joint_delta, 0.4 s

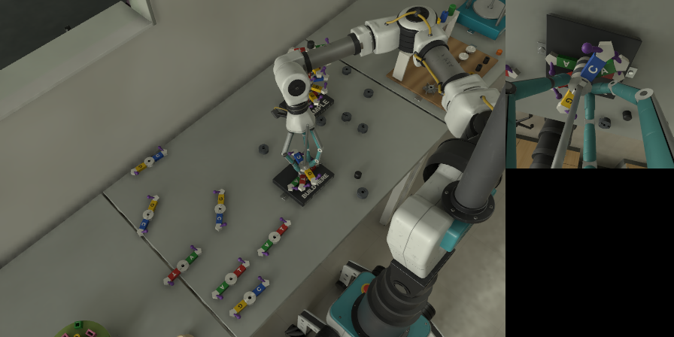R joints 94 38 -99 100 -76 87 -14, 425 -77 846, -29 5 -95, -27 -96 4, 21, tips 0 -37 199, 6 4 200, -6 3 200. Torso joints 288. Base. Camera -16 508 1936, 42 -35 -84, -70 -71 -6

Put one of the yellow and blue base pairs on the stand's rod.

R499500500500499500500506t500488500i498498500m502499499 B500500500
